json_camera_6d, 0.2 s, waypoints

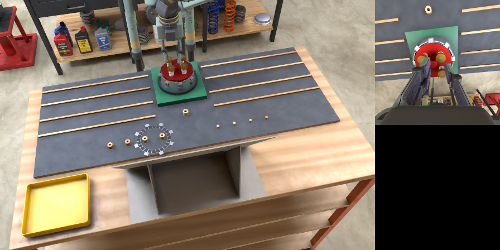R -54 -245 1141, 3 61 79, -100 9 -3, 31. Base. Camera 926, -3 -61 -79
{"arm": {"position": [-0.054, -0.245, 1.141], "rotation": [0.089, 0.786, -0.611, -0.995, 0.090, -0.029], "gripper": 0.031}, "base": [0.000, 0.000, 0.000]}

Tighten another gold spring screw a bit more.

{"arm": {"position": [-0.052, -0.247, 1.142], "rotation": [0.546, 0.653, -0.525, -0.837, 0.449, -0.313], "gripper": 0.031}, "base": [0.000, 0.000, 0.000]}
